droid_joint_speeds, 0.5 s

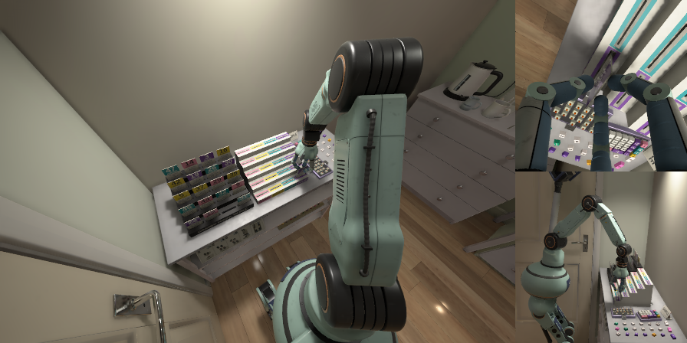R joints 32 31 105 3 41 -34, 389 -261 899, -6 0 -100, 100 0 -6, 19, tips 0 -18 146, 15 9 146, -15 9 146. Torso joints 281. Base. Head -29 52. Camera 38 174 1525, 54 -30 -79, -48 -88 0

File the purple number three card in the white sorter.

[-0.09, -0.23, -0.02, -0.02, 0.23, 0.11, 0.86, 0.000, 0.000, 0.000, 0.000, 0.000, 0.000, 0.000, 0.000, 0.000, 0.000, 0.000, 0.000, 0.000, 0.00, 0.00]
